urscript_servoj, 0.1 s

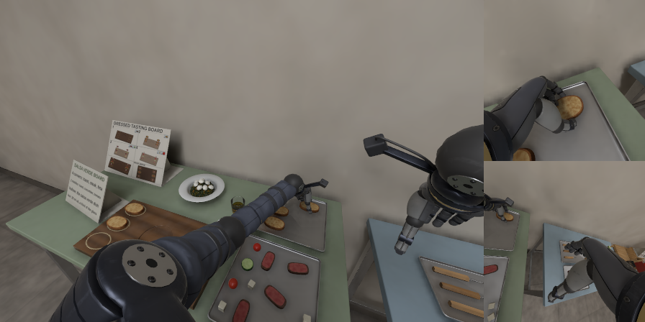R joints 106 10 -82 99 -110 97 -94, 505 57 328, 0 0 -100, 100 0 0, 96, tips 15 -12 123, 21 106 124, 4 106 125, -13 107 122, -28 104 102. L joints 45 25 -17 53 27 -53 38, 741 368 19, 20 -32 -93, -85 -53 0, 35, tips 16 -11 125, 15 -79 125, 6 -43 75, -10 -40 66, -21 -39 59. Torso joints 733. Base. Camera 107 70 619, 54 67 -51, 78 -63 0
servoj([1.8462, 0.1777, -1.4335, 1.7200, -1.9215, 1.6881, -1.6451]) # right
rq_move(0) # right
set_thumb([0.015, -0.012, 0.123]) # right
set_index([0.021, 0.106, 0.124]) # right
set_middle([0.004, 0.106, 0.125]) # right
set_ring([-0.013, 0.107, 0.122]) # right
set_little([-0.028, 0.104, 0.102]) # right
servoj([0.7851, 0.4441, -0.2977, 0.9287, 0.4763, -0.9208, 0.6603]) # left
rq_move(162) # left
set_thumb([0.016, -0.011, 0.125]) # left
set_index([0.015, -0.079, 0.125]) # left
set_middle([0.006, -0.043, 0.075]) # left
set_ring([-0.010, -0.040, 0.066]) # left
set_little([-0.021, -0.039, 0.059]) # left
set_torso([0.733])
set_base([0.000, 0.000, 0.0000])

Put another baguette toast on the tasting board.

servoj([1.8463, 0.1770, -1.4337, 1.7191, -1.9215, 1.6880, -1.6454]) # right
servoj([0.7857, 0.4439, -0.2976, 0.9267, 0.4766, -0.9194, 0.6594]) # left
rq_move(176) # left
set_thumb([0.015, -0.015, 0.125]) # left
set_index([0.015, -0.074, 0.125]) # left
set_little([-0.021, -0.039, 0.060]) # left
set_base([0.000, 0.000, -0.0001])
